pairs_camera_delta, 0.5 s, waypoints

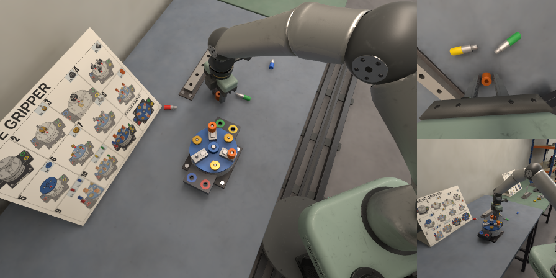R 35 -148 790, -1 39 92, 56 77 -32, 32. Base. Camera 686, 1 -39 -92

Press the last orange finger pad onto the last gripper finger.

position x=+0 y=-9 z=-24 rotation rx=+0.0 ry=-0.2 rz=-0.4 grip=-32 | base forward=+0 left=+0 turn_left=+0.0
